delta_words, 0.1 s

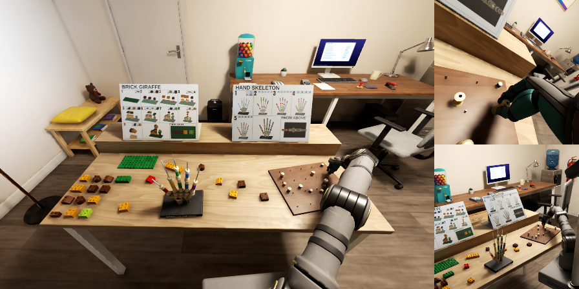R 548 606 561, -13 99 7, 46 0 89, 6, tips 13 29 104, 20 46 106, 6 49 106. Base. Camera 1415, 0 62 79, 100 0 0

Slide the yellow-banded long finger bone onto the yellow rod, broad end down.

R right 0 close 6t500505499i499497499m500498499 B500500500
